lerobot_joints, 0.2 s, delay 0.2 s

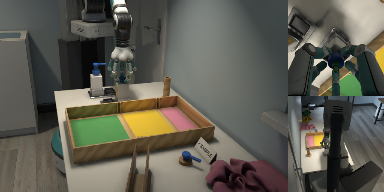R joints 20 43 93 0 44 16, 602 -202 130, 0 0 -100, 81 -59 0, 43, tips 0 -30 146, 28 -9 147, 17 24 146, -18 24 146, -29 -9 147. Torso joints 686. Base. Camera 1546 -939 543, -68 63 -39, 67 74 3
{"j1.pos": 20.4, "j2.pos": 42.7, "j3.pos": 93.2, "j4.pos": -0.2, "j5.pos": 44.1, "j6.pos": 15.9, "grip.pos": 27, "thumb_x.pos": 0.0, "thumb_y.pos": -29.6, "thumb_z.pos": 146.4, "index_x.pos": 28.3, "index_y.pos": -9.3, "index_z.pos": 146.7, "middle_x.pos": 17.3, "middle_y.pos": 23.8, "middle_z.pos": 146.4, "ring_x.pos": -17.9, "ring_y.pos": 23.8, "ring_z.pos": 146.3, "little_x.pos": -28.5, "little_y.pos": -9.1, "little_z.pos": 146.6, "t1.pos": 685.9, "forward.pos": 0.0, "left.pos": 0.0, "turn_left.pos": 0.0}

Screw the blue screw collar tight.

{"j1.pos": 20.4, "j2.pos": 42.7, "j3.pos": 93.3, "j4.pos": -0.2, "j5.pos": 44.1, "j6.pos": 14.0, "grip.pos": 24, "thumb_x.pos": 0.0, "thumb_y.pos": -25.6, "thumb_z.pos": 146.4, "index_x.pos": 23.3, "index_y.pos": -7.3, "index_z.pos": 146.7, "middle_x.pos": 14.3, "middle_y.pos": 19.8, "middle_z.pos": 146.4, "ring_x.pos": -14.9, "ring_y.pos": 20.8, "ring_z.pos": 146.3, "little_x.pos": -23.5, "little_y.pos": -8.1, "little_z.pos": 146.6, "t1.pos": 685.9, "forward.pos": 0.0, "left.pos": 0.0, "turn_left.pos": 0.0}
